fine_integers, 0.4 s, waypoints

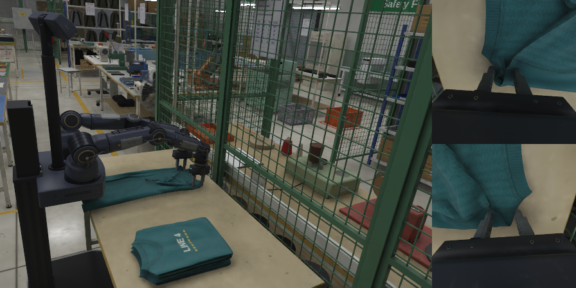R 670 -151 15, -7 0 -100, 100 -1 -7, 43. L 668 83 15, -6 0 -100, -100 1 6, 36. Base. Camera -133 -1632 904, 49 80 -35, 87 -49 8
66962,-15113,1503,-21885,-21751,771,4287,66823,8317,1476,21844,-21954,-648,3615,0,0,0

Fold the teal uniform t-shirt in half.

66856,-15139,1210,-21878,-21741,802,3274,66848,8307,1178,21882,-22002,-710,3482,6,-1,-1
